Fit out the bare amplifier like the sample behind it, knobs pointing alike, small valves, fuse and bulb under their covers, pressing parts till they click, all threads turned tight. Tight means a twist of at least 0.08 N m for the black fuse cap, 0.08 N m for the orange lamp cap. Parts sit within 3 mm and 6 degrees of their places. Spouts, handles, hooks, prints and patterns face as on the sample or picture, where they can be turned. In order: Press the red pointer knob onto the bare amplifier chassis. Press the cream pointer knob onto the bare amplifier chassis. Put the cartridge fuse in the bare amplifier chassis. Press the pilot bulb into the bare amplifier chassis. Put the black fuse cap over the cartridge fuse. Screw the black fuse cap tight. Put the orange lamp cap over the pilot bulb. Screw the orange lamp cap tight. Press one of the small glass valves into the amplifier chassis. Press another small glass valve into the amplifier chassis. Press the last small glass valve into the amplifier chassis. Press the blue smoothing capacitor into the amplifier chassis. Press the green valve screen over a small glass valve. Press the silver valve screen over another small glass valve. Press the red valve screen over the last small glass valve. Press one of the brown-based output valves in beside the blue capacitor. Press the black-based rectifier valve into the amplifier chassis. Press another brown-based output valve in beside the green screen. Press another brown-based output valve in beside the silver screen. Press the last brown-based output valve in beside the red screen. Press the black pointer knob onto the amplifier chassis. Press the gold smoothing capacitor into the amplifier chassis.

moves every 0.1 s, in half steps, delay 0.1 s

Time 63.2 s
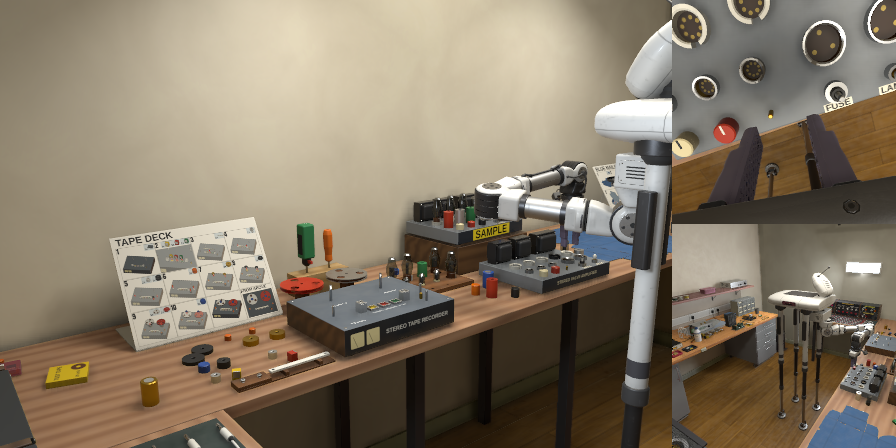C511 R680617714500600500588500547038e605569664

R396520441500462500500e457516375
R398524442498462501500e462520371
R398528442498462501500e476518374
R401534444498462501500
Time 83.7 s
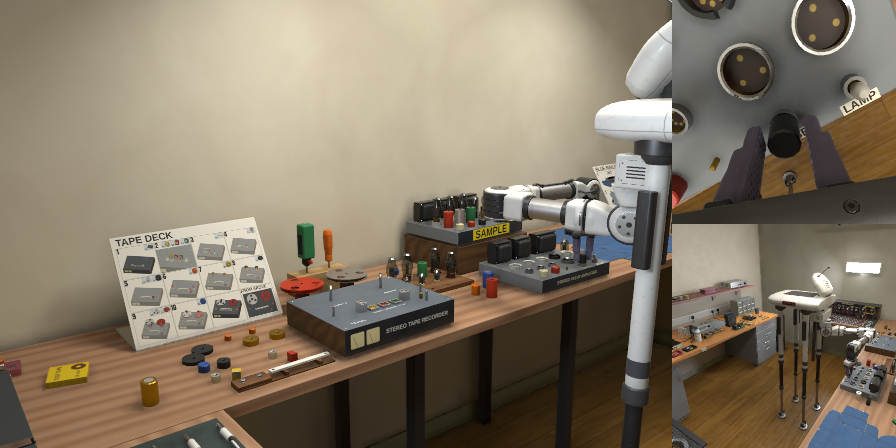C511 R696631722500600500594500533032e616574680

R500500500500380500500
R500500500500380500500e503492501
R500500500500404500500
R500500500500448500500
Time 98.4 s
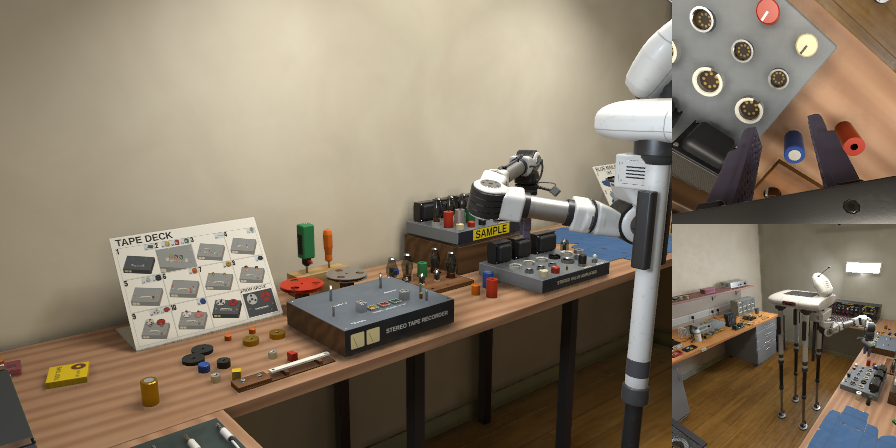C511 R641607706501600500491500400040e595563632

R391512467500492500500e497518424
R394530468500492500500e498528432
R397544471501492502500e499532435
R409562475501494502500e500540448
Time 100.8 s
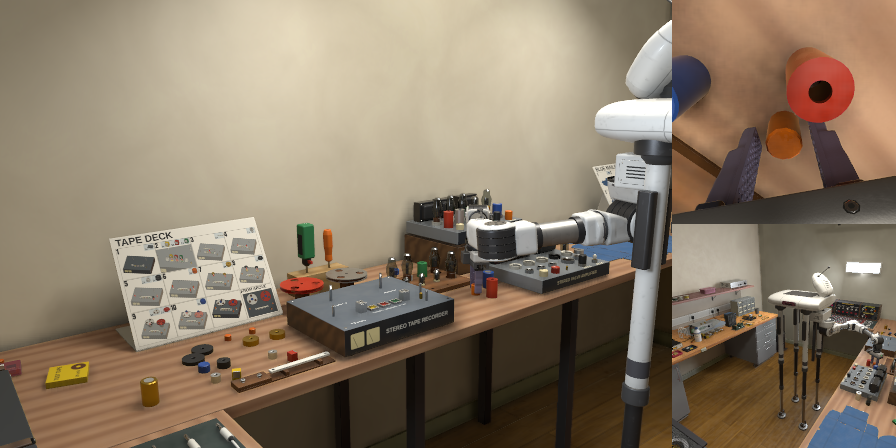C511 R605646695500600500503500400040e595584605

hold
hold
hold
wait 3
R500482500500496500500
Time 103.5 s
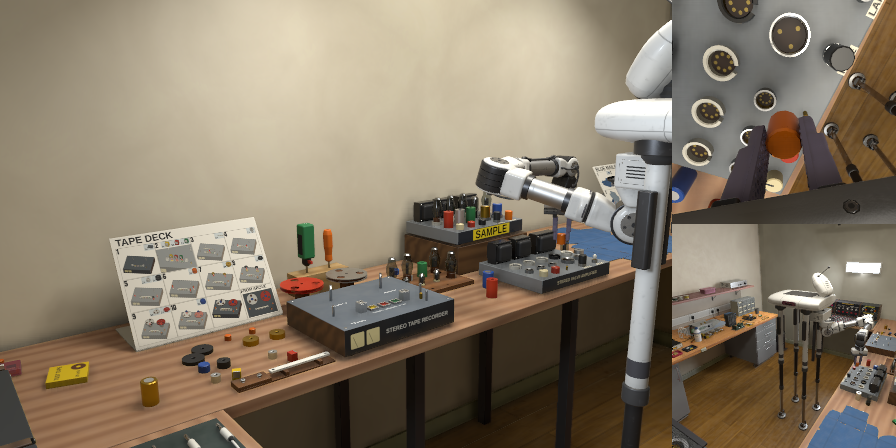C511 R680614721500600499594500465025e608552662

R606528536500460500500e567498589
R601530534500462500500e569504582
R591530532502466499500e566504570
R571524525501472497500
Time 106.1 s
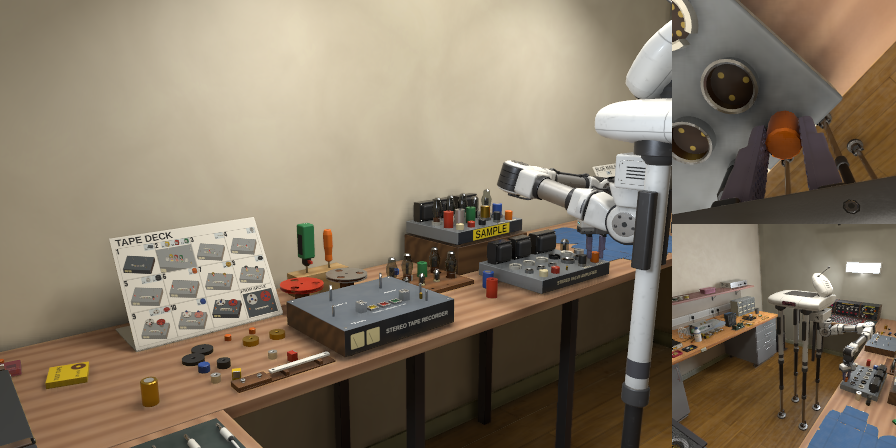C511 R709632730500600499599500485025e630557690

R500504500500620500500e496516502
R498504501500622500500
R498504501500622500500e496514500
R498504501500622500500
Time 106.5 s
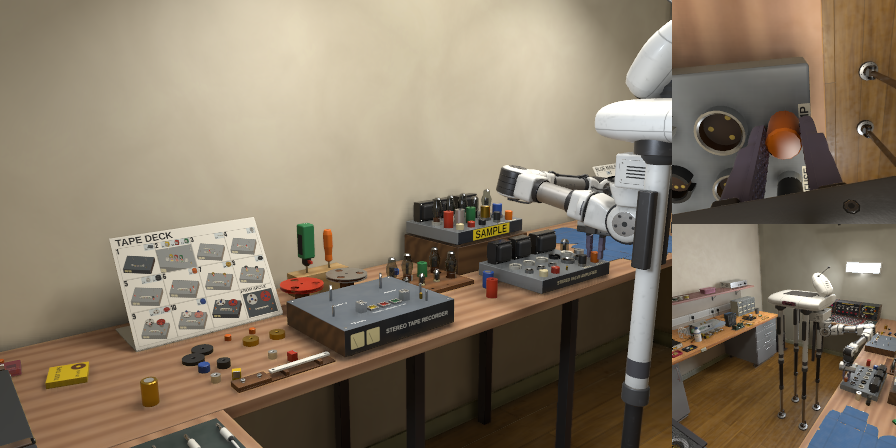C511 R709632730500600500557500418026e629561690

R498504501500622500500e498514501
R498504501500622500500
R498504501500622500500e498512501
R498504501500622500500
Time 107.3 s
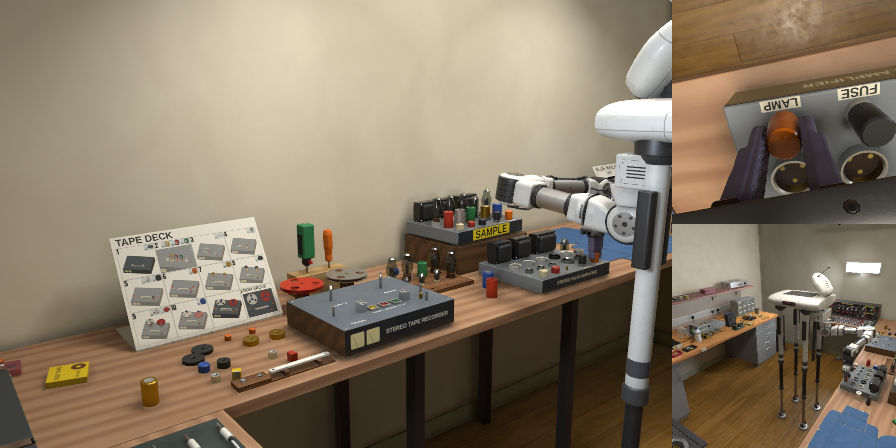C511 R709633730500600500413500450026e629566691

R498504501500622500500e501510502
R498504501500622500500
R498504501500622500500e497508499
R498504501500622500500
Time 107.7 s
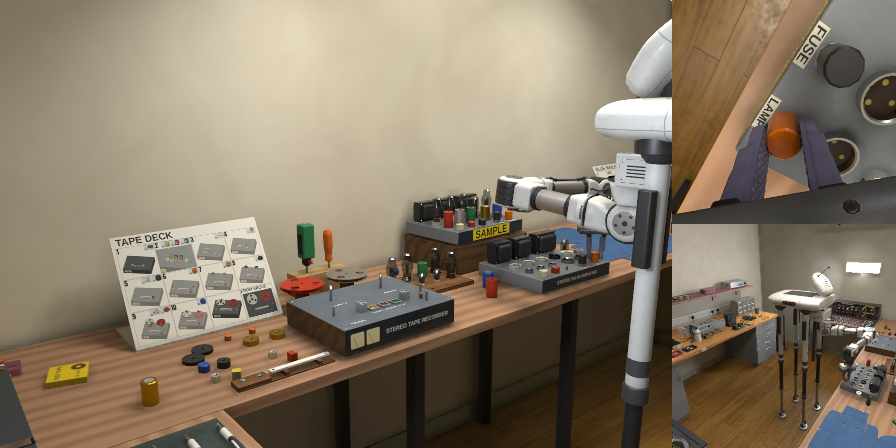C511 R709633730500600500405500530026e628568691

R498504501500614500500e497508499
R498504501500576500500
hold
hold
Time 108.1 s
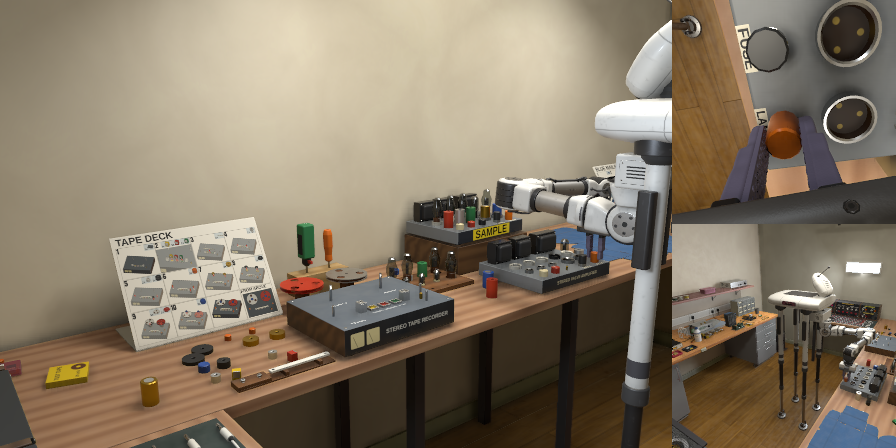C511 R709633730500600499441501581026e628569691

hold
R498504501500500500510
R498504501500500500509
hold
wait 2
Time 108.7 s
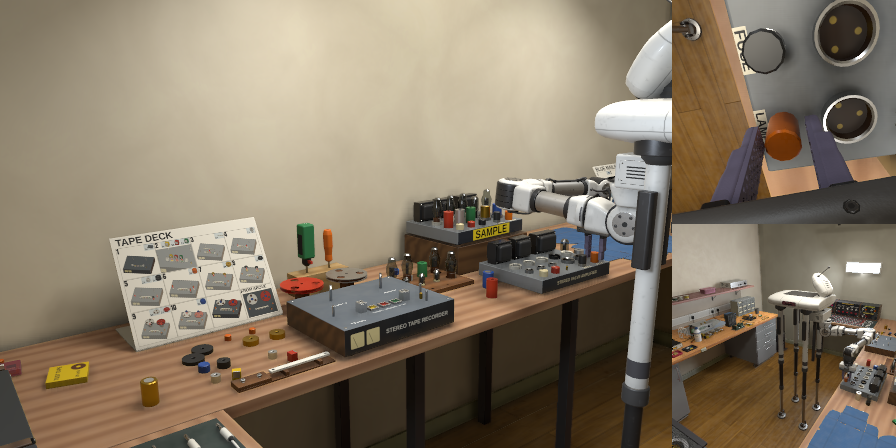C511 R709633730500600499442501581035e628570691

hold
R500498500500478500500
R500498500500436500500
R500500500500402500500e505490502
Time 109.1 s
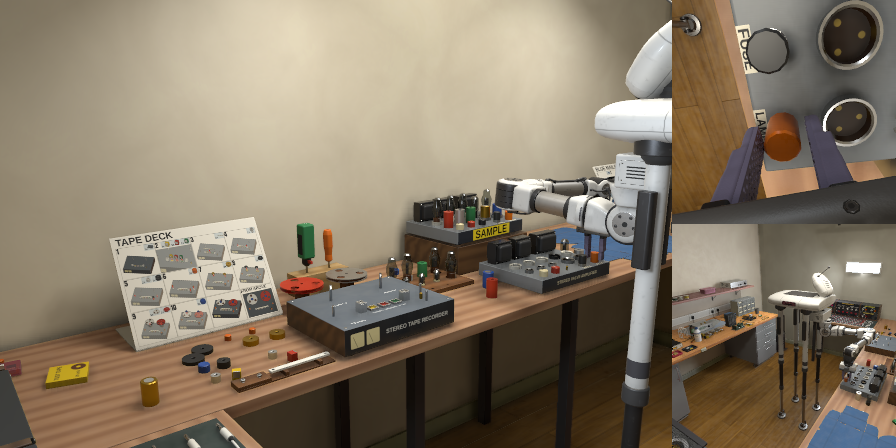C511 R709633730500600499434501575035e628570691

R500500500500388500500
R500500500500386500500e502484499
R502500499500386500500
R500500500500386500500
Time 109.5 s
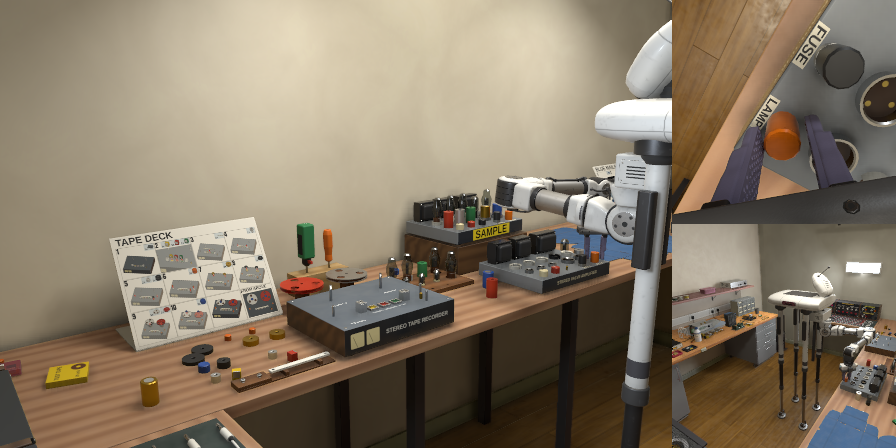C511 R709633730500600500400500509035e628568691

R500500500500386500500e505490502
R500500500500384500500
R500500500500386500500e502486499
R500502500500386500500
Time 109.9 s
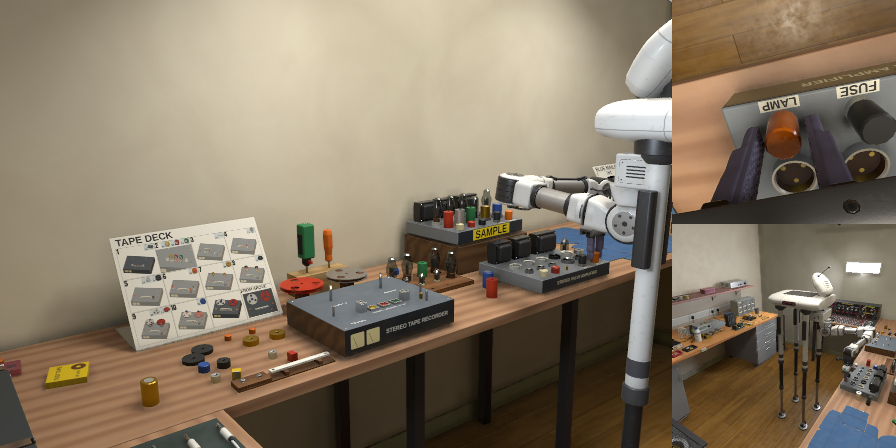C511 R709633730500600500423500436035e628566691

R500500500500386500500e502486499
R500498500500386500500
R500500500500386500500e504484500
R500500500500386500500
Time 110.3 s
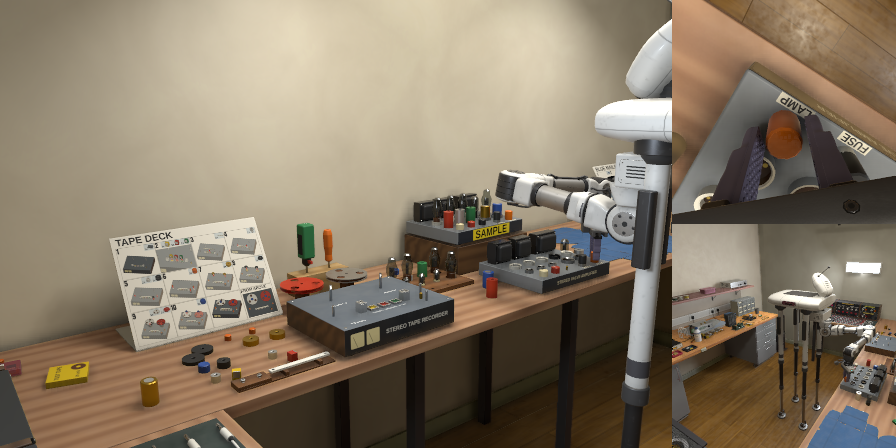C511 R709633730500600500490500400035e629564691

R500500500500386500500e504486500
R500500500500386500500e504482498
R500500500500386500500
R500500500500386500500e504482498
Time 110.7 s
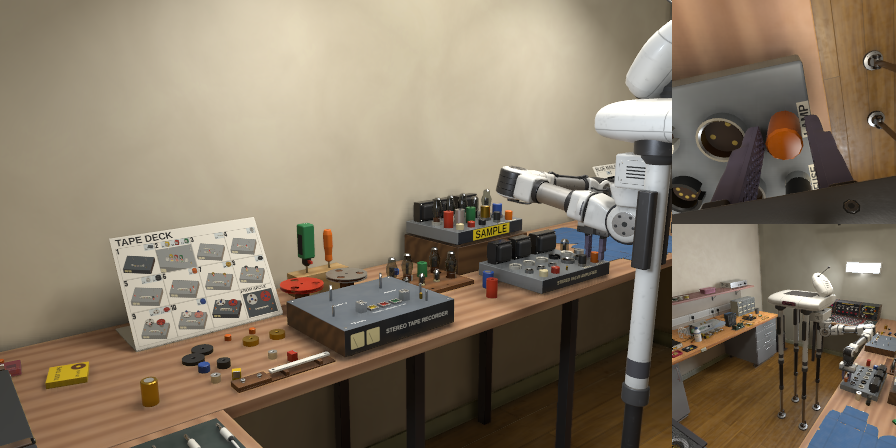C511 R709633730500600500564500423035e629561690

R500500500499386498500
R500500500500386500500e504482498
R500500500500384500500
R500500500500386500500e506480500
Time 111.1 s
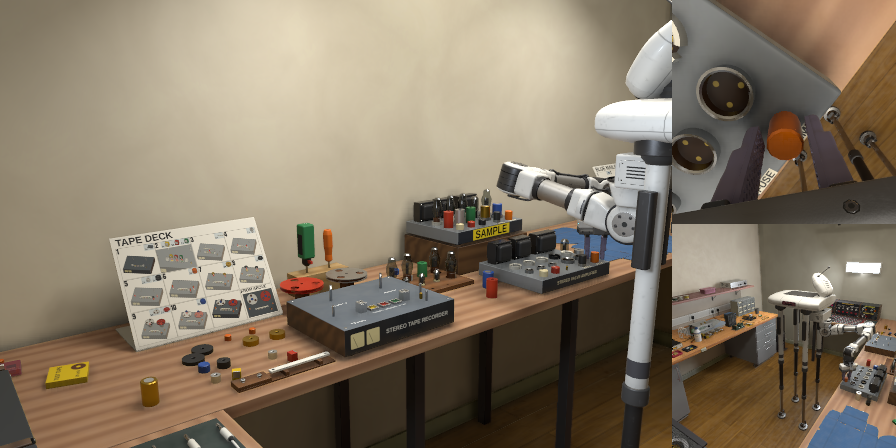C511 R709633730500600500600500490035e630558690

R500500500500386500500
R500500500500386500500e506478498
R502500499500386500500
R500500500500410500500e506480498
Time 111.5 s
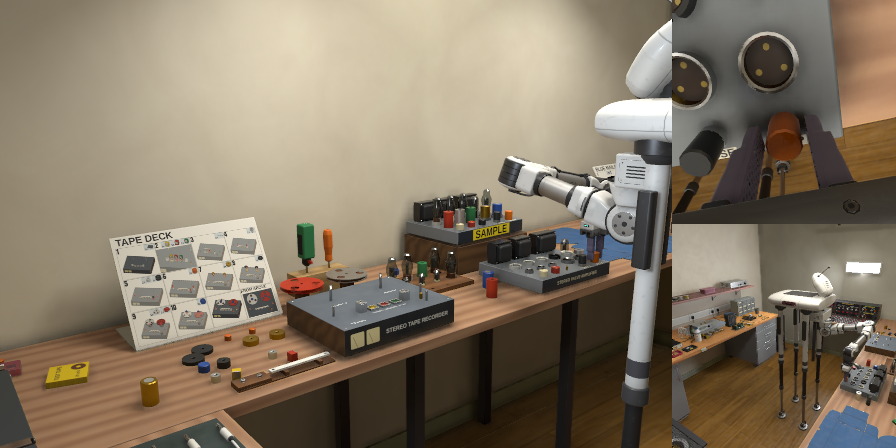C511 R709633730500600499577500563035e631554690

R500500500500450500500
R500500500
hold
R500500500500502500494
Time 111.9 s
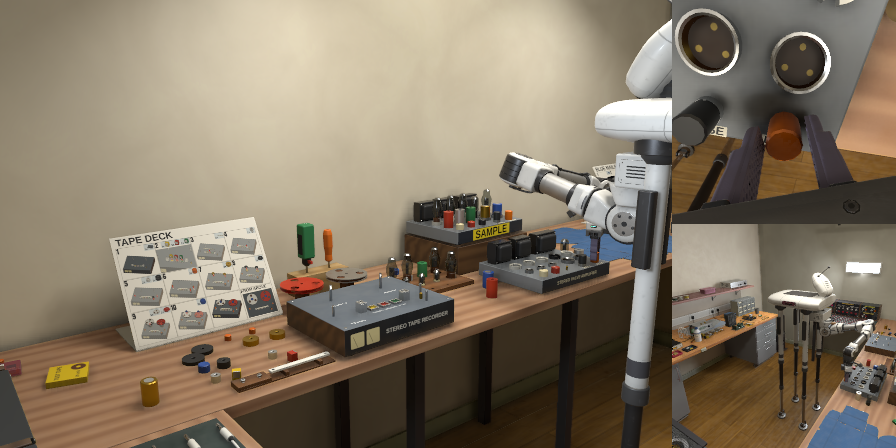C511 R709633730500600499553501585035e632552690

hold
hold
hold
R500500500500500500494
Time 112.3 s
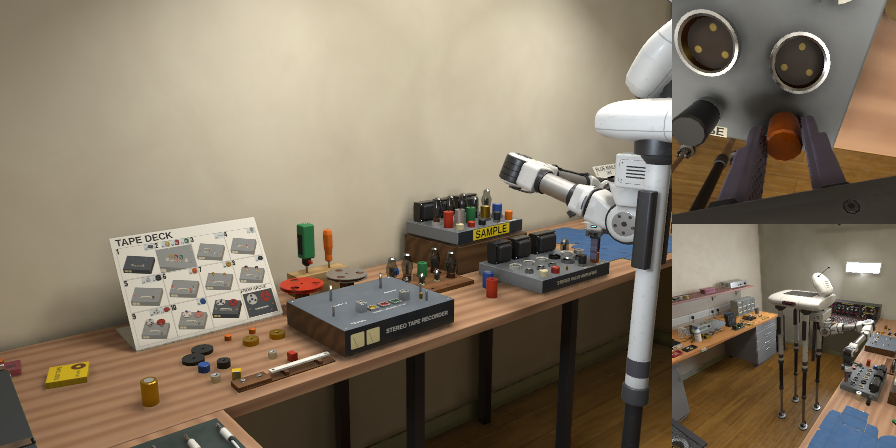C511 R709633730500600499554501584029e632552690

hold
R500500500500500500494
hold
R500500500500522500500
R500500500500564500500
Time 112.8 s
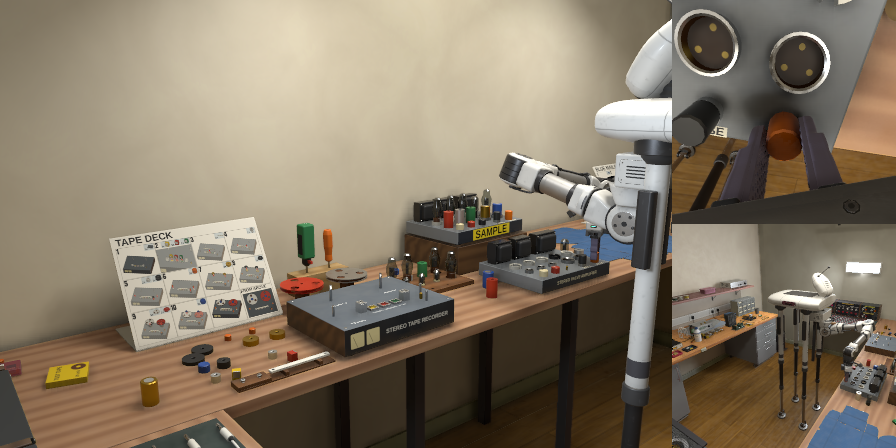C511 R709633730500600499554501584026e632552690

R500500500500598500500e494518500
R500500500500612500500
R500500500500614500500e494516500
R500500500500614500500
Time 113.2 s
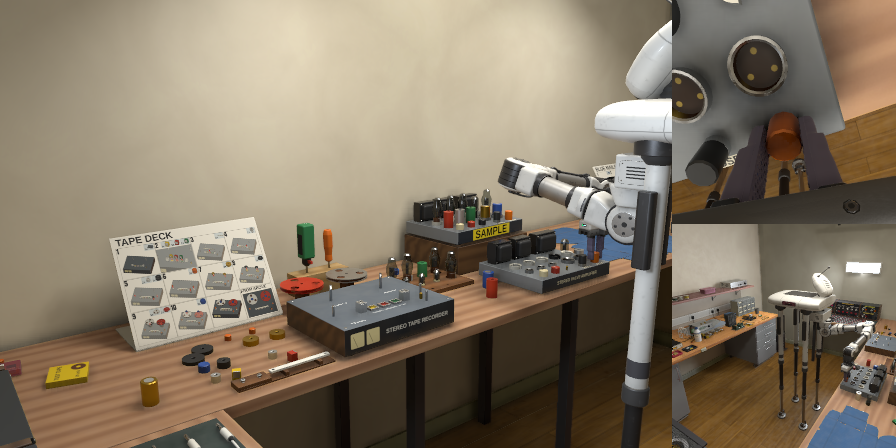C511 R709633730500600500594500533026e631555690

R500500500500614500500e496516502
R500500500500614500500
R500500500500616500500e496512500
R500500500500616500500
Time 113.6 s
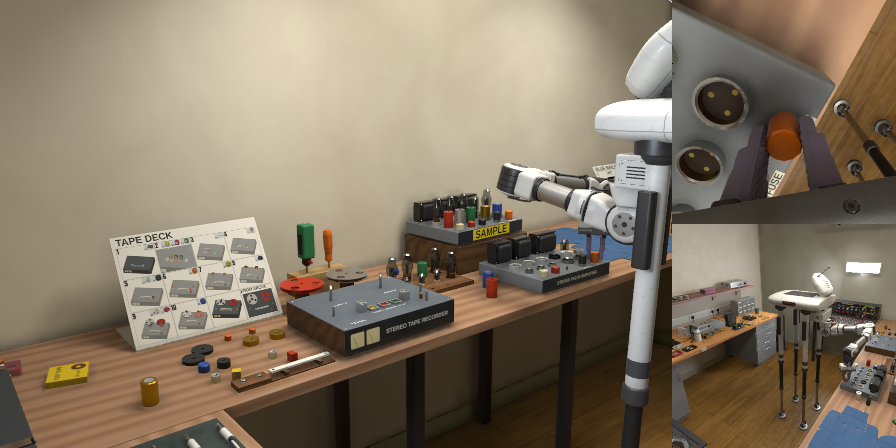C511 R709633730500600500590500457026e630559690

R498500501500614500500e498512501
R498498501500614500500
R498498501500614500500e498512501
R498498501500614500500
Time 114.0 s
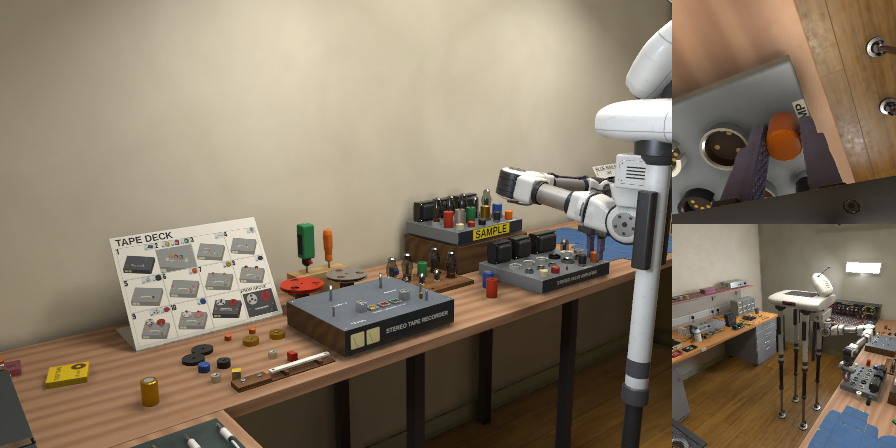C511 R709633730500600500533500406026e629562690

R498498501500614500500e498510501
R498498501500614500500
R498498501501614502500e503506503
R498498501501614502500
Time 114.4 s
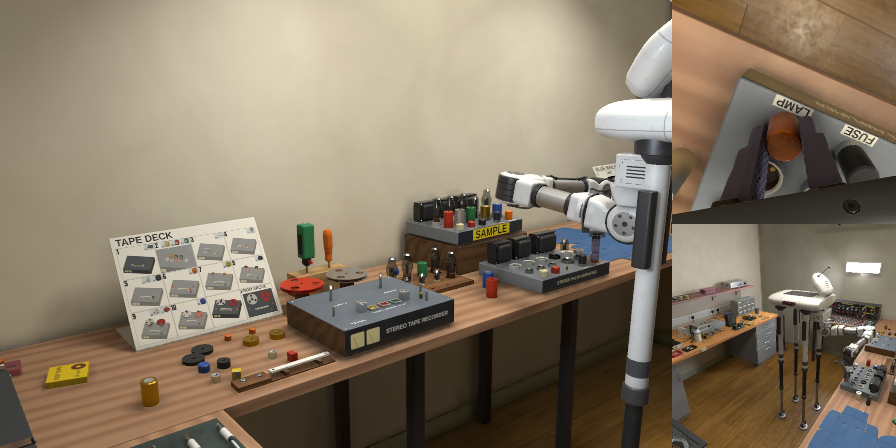C511 R709633730501600499457500410026e628565691

R498498501500614500500e497506499
R498498501500614500500
R498498501501614502500e497504499
R498498501501614502500
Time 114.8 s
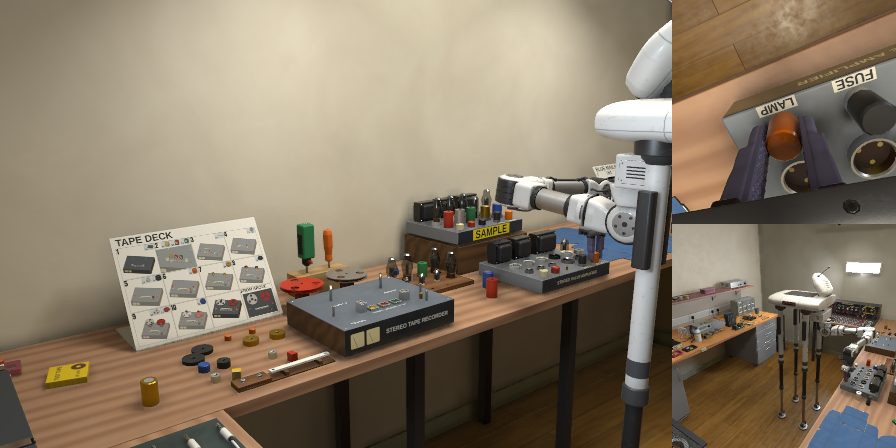C511 R709633730500600499406500466026e628567691

R498498501500614500500e497504499
R498498501500614500500
R498498501500614500500e497504499
R498498501500614500500
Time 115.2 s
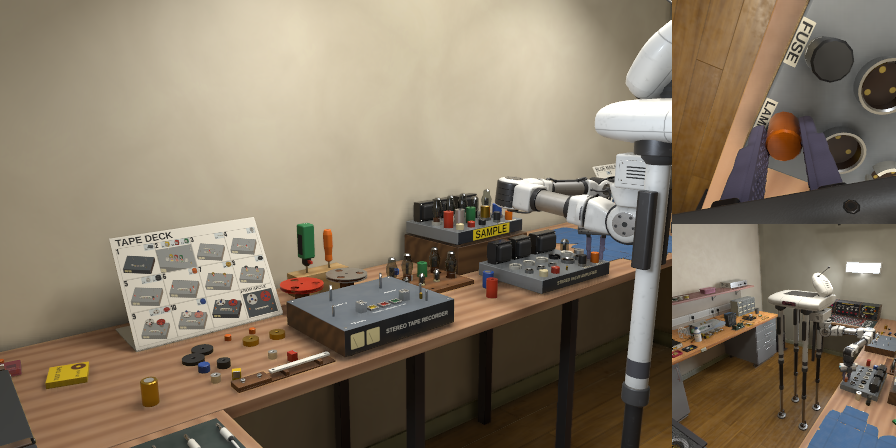C511 R709633730500600499409501542026e628569691

R498498501500592500500e500502500
R498498501500550500500
hold
hold
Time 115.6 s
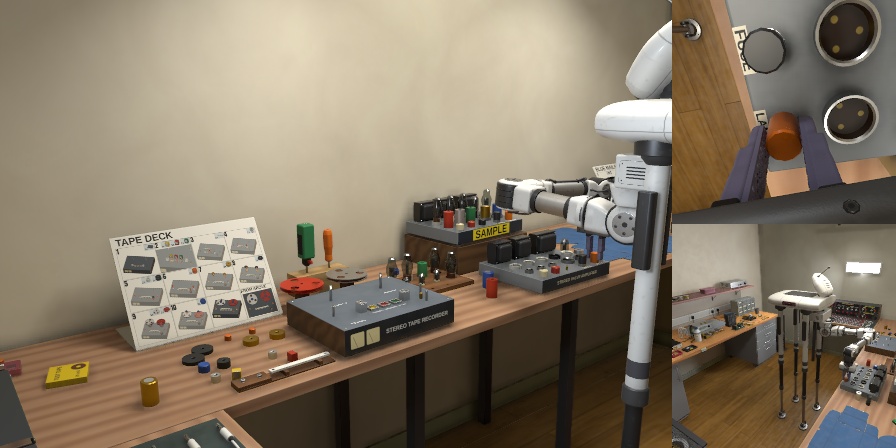C511 R709633730500600499442501581026e628570691

hold
R498498501500500500510
R498498501500500500509
hold
hold
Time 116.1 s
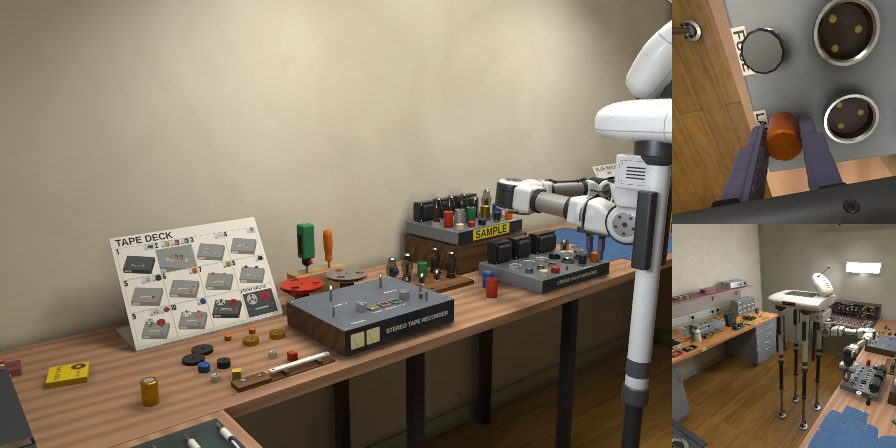C511 R709633730500600499443501582026e628570691

hold
R502500499500498500500
R502500499500476500500
R502500499500434500500
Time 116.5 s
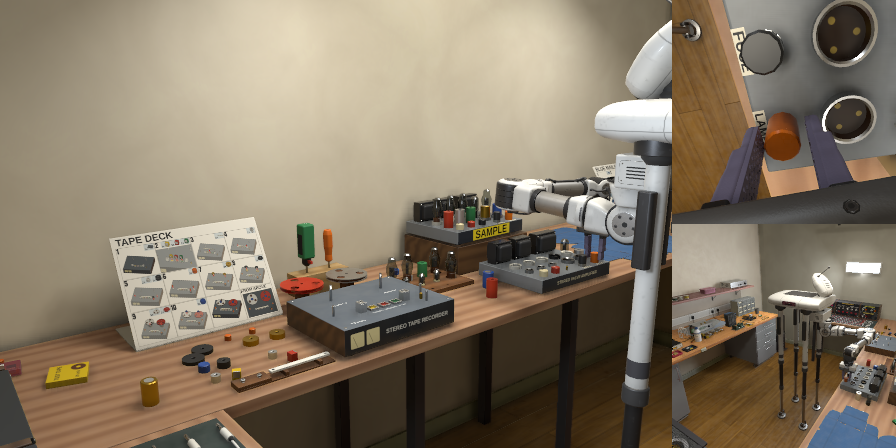C511 R709633730500600499441501581035e628570691

R500500500500400500500e503492501
R500500500500388500500
R500500500500386500500e499486498
R500502500500386500500
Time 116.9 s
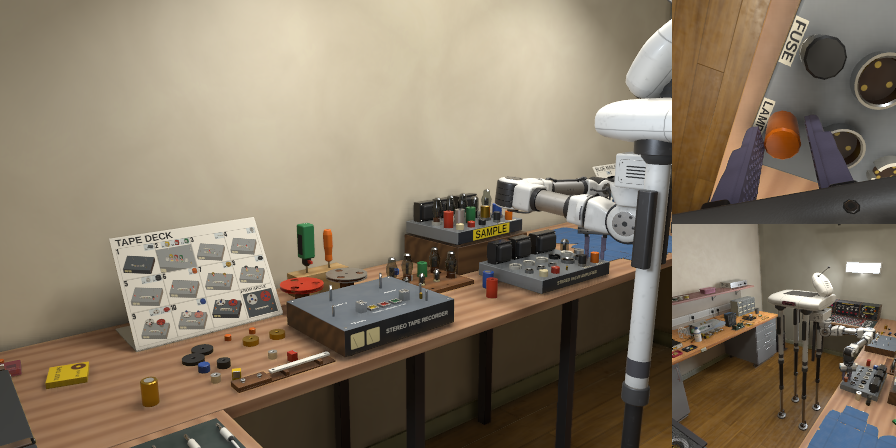C511 R709633730500600499404500528035e628569691

R500500500500386500500e499488498
R500500500500386500500
R500500500500386500500e502486499
R500500500500386500500
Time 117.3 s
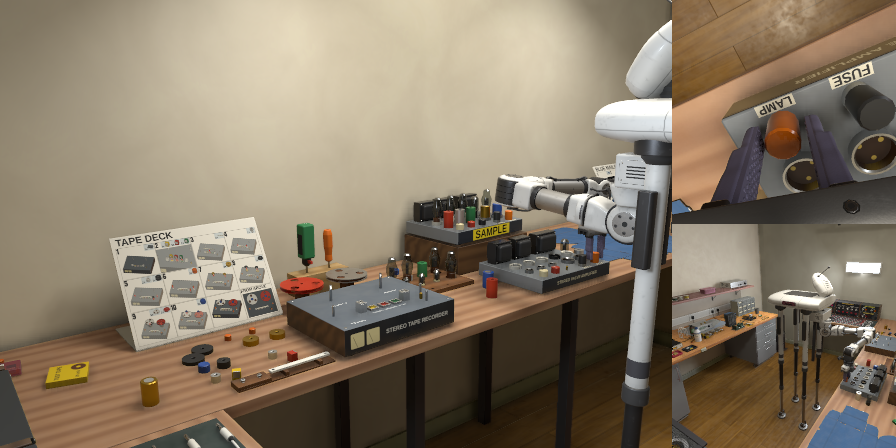C511 R709633730500600500412500452035e628567691

R500498500500386500500e502486499
R500500500500386500500
R500500500500386500500e504484500
R500500500500386500500
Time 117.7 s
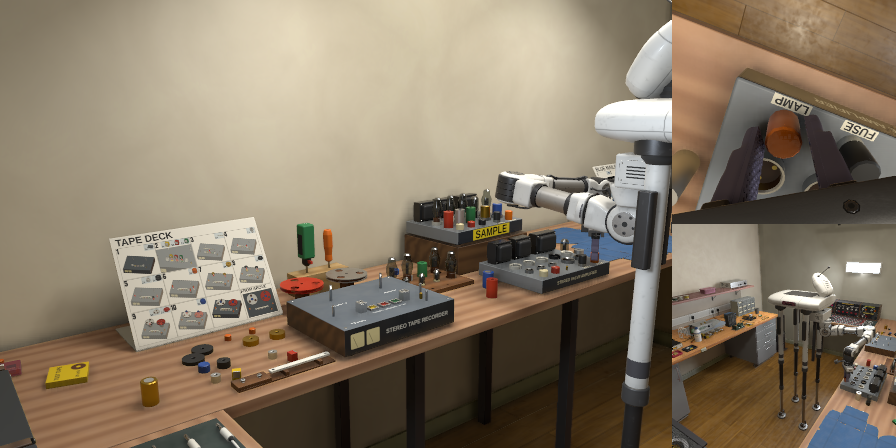C511 R709633730500600500471500404035e628565691

R500498500500386500500e504484500
R502500499500386500500
R500500500500386500500e504486500
R500502500500386500500
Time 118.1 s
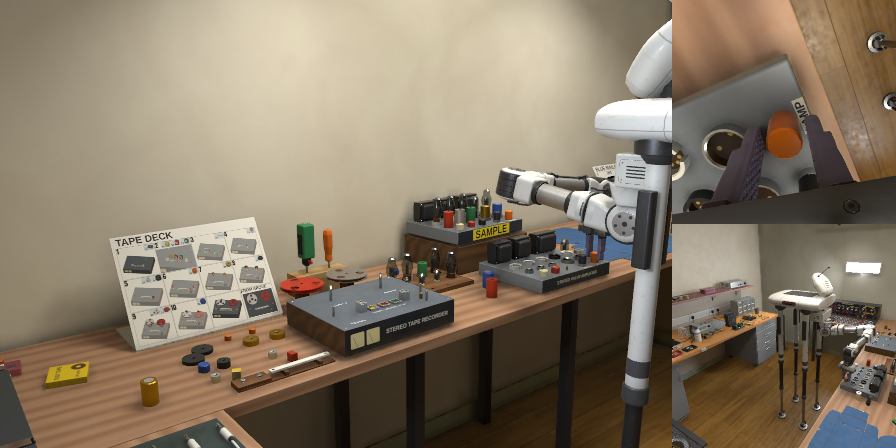C511 R709633730500600500547500412035e629562690

R498500501500386500500e504482498
R500500500500386500500
R500498500500386500500e503476497
R502500499499386498500
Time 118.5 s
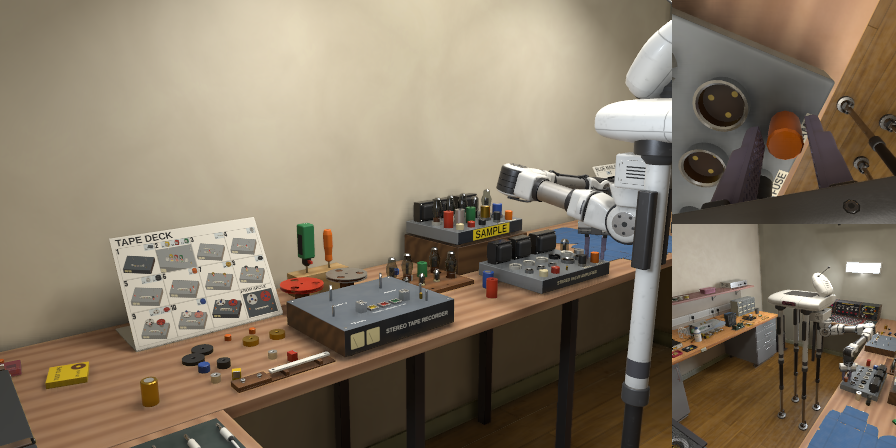C511 R709633730500600500596500471035e630559690

R500500500500384500500e503478497
R500500500500384500500
R500498500500386500500e506478498
R502500499500386500500
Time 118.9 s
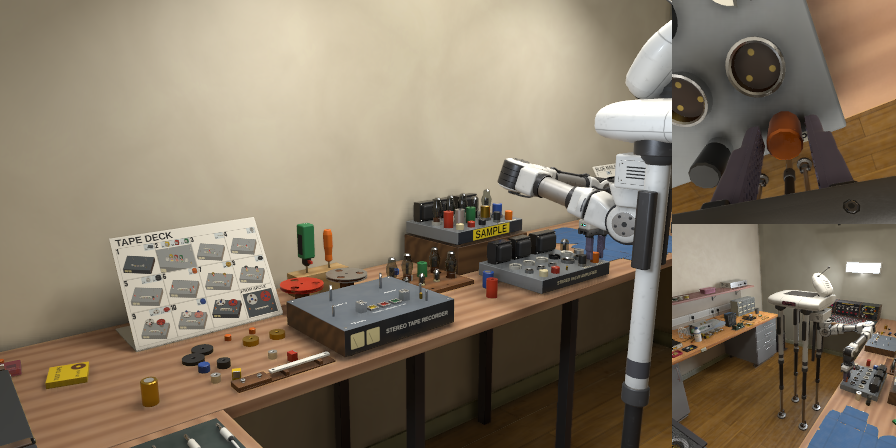C511 R709633730500600499588500548035e631555690

R500500500500410500500
R500500500500452500500e504488498
hold
hold
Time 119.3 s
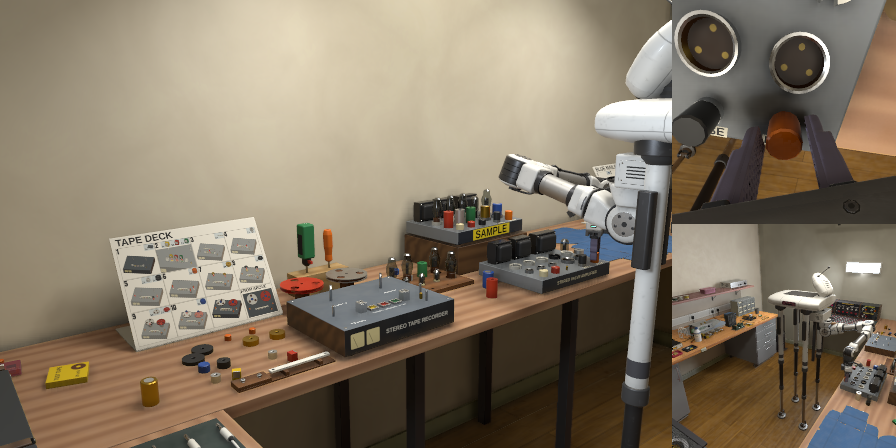C511 R709633730500600499554501584035e631553690

R500500500500500500494
hold
hold
hold
R501500502500500500494
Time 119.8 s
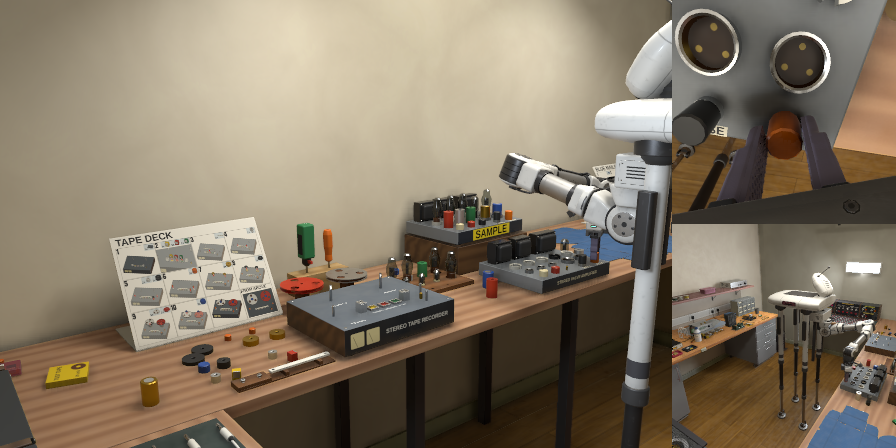C511 R709633730500600499554501584029e632552690

hold
R500500500502500499494
hold
R500500500500524500494
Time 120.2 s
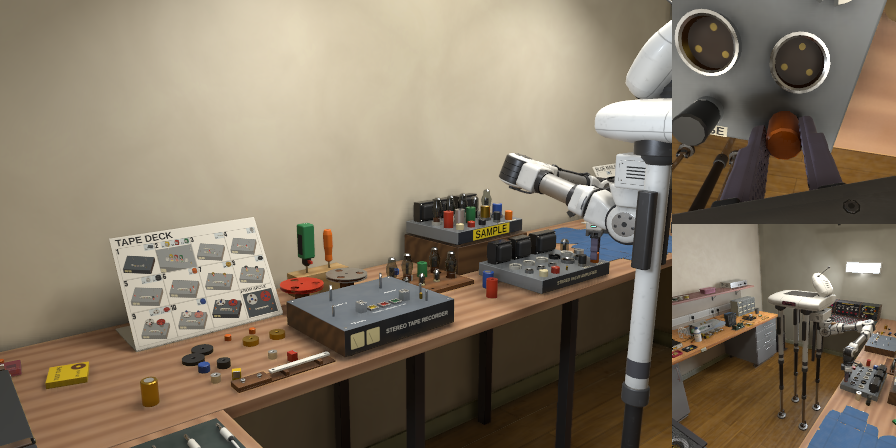C511 R709633730500600500554500584025e632552690

R500500500500564500500
R500500500500598500500e494518502
R500500500500612500500
R500500500500614500500e496516502
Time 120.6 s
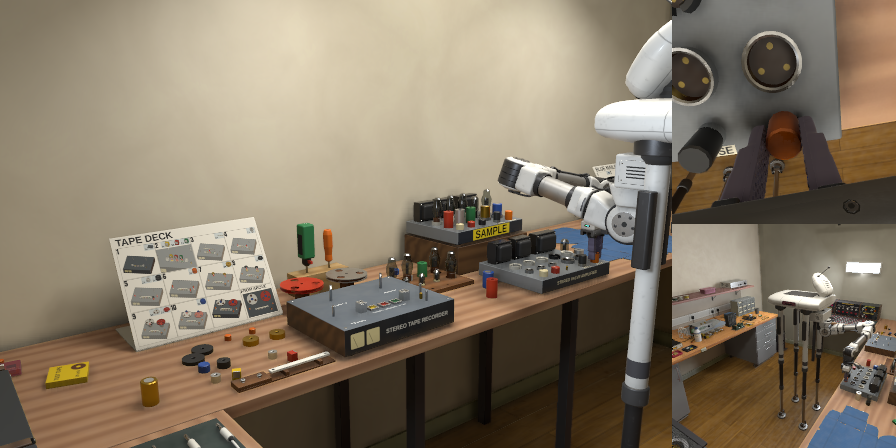C511 R709633730500600500586500551025e631555690

R500500500500614500500
R500500500500614500500e496516502
R500500500500614500500
R500500500500614500500e499516503
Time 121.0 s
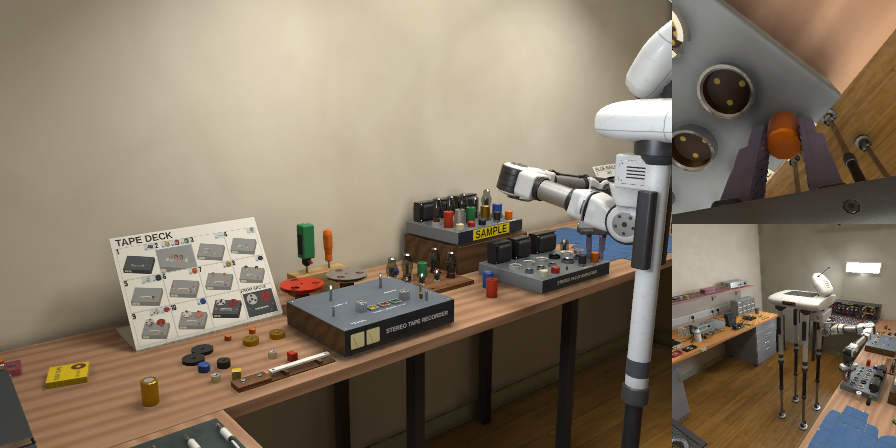C511 R709633730500600500597500476025e630558690

R500500500500614500500
R498500501500614500500e498512501
R498500501500614500500
R498500501501616502500e498508501
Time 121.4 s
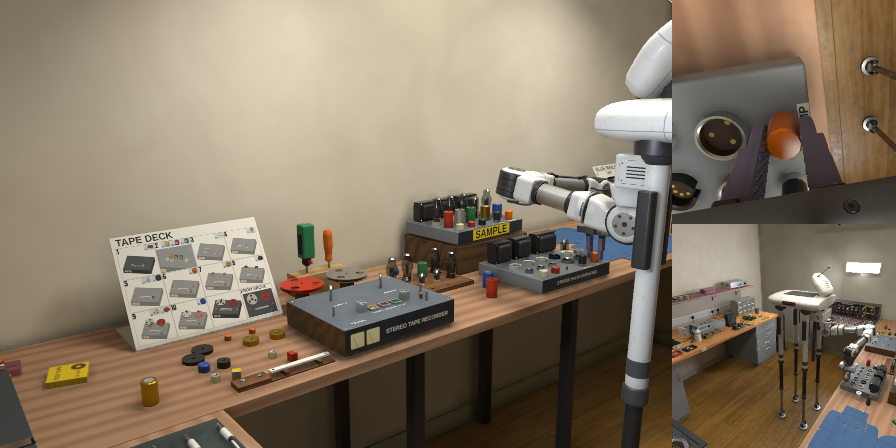C511 R709633730501600499551499414025e629562690

R498500501501614502500
R498500501500614500500e497506499
R498500501500614500500
R498500501501614502500e501508502
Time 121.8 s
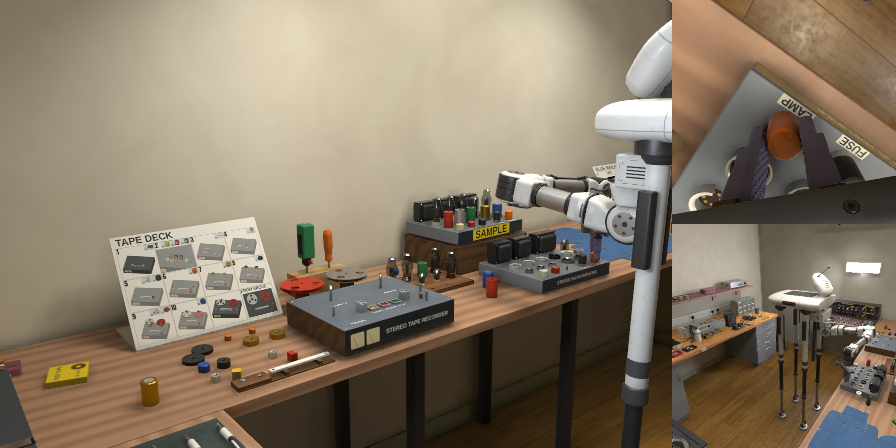C511 R709633730501600499476499403025e629564691

R498500501500614500500
R498500501500614500500e501508502
R498500501500614500500
R498500501500614500500e500502500
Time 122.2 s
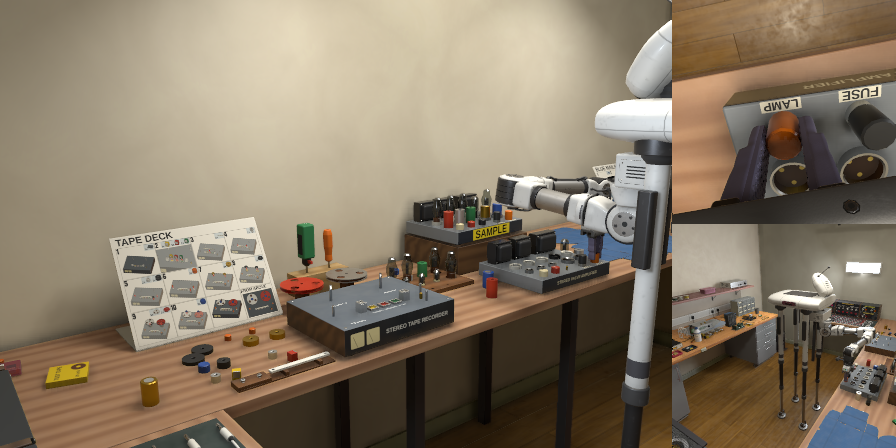C511 R709633730500600499414500448025e628567691

R498500501502614499500
R498500501502614499500e500508500
R498500501500614500500
R498500501500616500500e500502500
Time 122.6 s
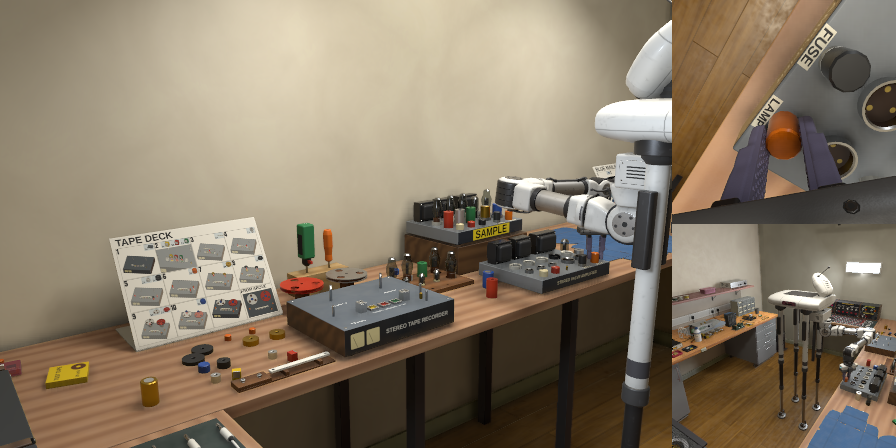C511 R709633730500600499403500524025e628569691

R498500501500616500500
R498500501500592500500
R498500501500548500500
hold
